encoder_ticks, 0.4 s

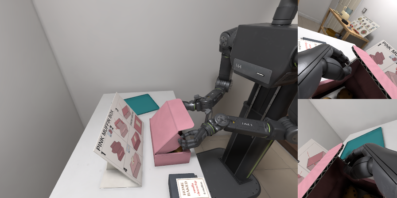R joints -14 5 -32 108 -76 -63 164, 453 -134 172, 96 16 -24, 14 -99 -8, 2, tips 13 45 100, 18 60 105, 3 60 105, -11 57 102, -23 75 92. L joints -11 4 -28 106 -65 -41 152, 491 83 173, 85 -47 -24, -47 -88 8, 2, tips 13 -45 100, 18 -58 105, 3 -60 105, -10 -58 102, -23 -74 92. Torso joints 815. Base. Camera 722 469 661, -19 -82 -54, -97 25 -4
1890,2106,1684,3278,1186,1335,3912,2,13,45,100,18,60,105,3,60,105,-11,57,102,-23,75,92,1921,2098,1729,3256,1310,1579,3778,2,13,-45,100,18,-58,105,3,-60,105,-10,-58,102,-23,-74,92,815,0,0,2048

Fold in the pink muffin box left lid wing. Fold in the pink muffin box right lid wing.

1864,2117,1674,3230,1159,1352,3982,0,14,52,97,17,52,104,3,58,104,-10,56,102,-23,75,92,1887,2108,1735,3214,1252,1622,3857,0,15,-53,97,17,-50,103,3,-58,104,-10,-56,102,-23,-75,92,814,0,0,2048
